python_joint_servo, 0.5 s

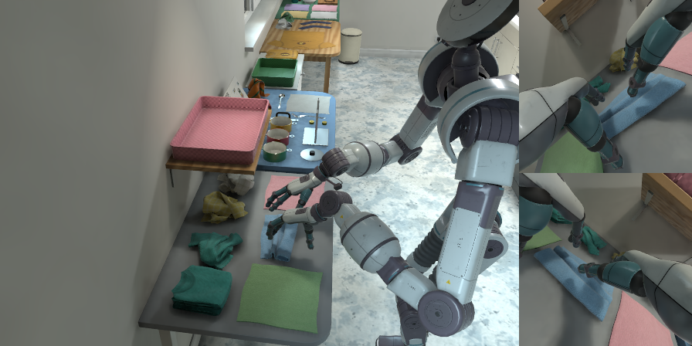R joints 20 29 -39 124 -2 -72 38, 536 -66 818, 14 -1 -99, 97 19 14, 63, tips 97 73 128, 33 150 144, 6 162 146. L joints 20 34 -38 125 0 -71 41, 535 102 817, 14 1 -99, -98 16 -14, 119, tips 22 14 152, 30 -129 154, 6 -131 155. Torso joints 535. Base. Camera 456 1285 1892, 13 -82 -56, -99 -15 -1
right.servo_j([0.350, 0.503, -0.676, 2.156, -0.030, -1.263, 0.660])
right.gripper.move(0.063)
right.move_thumb(0.097, 0.073, 0.128)
right.move_index(0.033, 0.150, 0.144)
right.move_middle(0.006, 0.162, 0.146)
left.servo_j([0.346, 0.590, -0.669, 2.174, 0.003, -1.238, 0.718])
left.gripper.move(0.119)
left.move_thumb(0.022, 0.014, 0.152)
left.move_index(0.030, -0.129, 0.154)
left.move_middle(0.006, -0.131, 0.155)
torso.move(0.535)
base.move(0.000, 0.000, 0.000)

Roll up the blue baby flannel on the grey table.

right.gripper.move(0.119)
right.move_thumb(0.021, -0.014, 0.152)
right.move_index(0.030, 0.131, 0.153)
right.move_middle(0.006, 0.130, 0.154)
left.move_thumb(0.021, 0.014, 0.152)
left.move_index(0.030, -0.131, 0.154)
